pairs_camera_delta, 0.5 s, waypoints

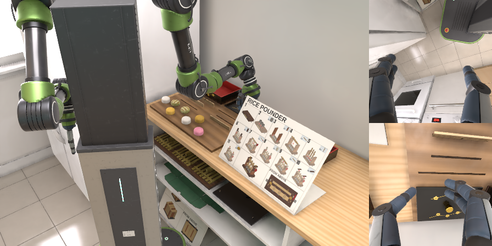R 307 -62 1684, -5 79 61, -72 -46 53, 55, tips 0 -37 145, 12 35 146, -12 35 147. L -470 60 1477, -1 67 75, 12 74 -66, 126, tips 0 75 145, 12 -74 147, -12 -74 147. Base. Camera 987, -2 -83 -56

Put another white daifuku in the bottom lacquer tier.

R: position x=-134 y=-4 z=+11 rotation rx=-1.5 ry=-26.9 rz=-20.7 grip=-1 thumb thumb_x=+0 thumb_y=+0 thumb_z=+0 index index_x=+0 index_y=+0 index_z=+0 middle middle_x=+0 middle_y=+0 middle_z=+0 | L: position x=-1 y=+0 z=+1 rotation rx=-0.1 ry=+0.0 rz=+0.0
